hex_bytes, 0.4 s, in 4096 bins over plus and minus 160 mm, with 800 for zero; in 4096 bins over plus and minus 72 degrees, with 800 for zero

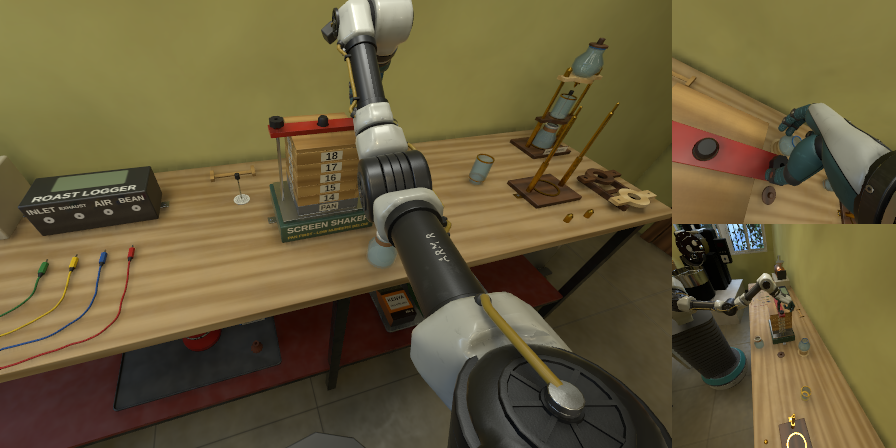R 72 300 731, 0 100 0, -12 0 99, 62, tips 15 2 124, 24 79 125, 7 79 125, -10 40 66, -21 39 60. Base. Head -42 40. Camera 602, 4 69 72, 100 -6 0

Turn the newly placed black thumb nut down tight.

7768C880580080080083780887A804800800800800800800800800800800800800805800801800800
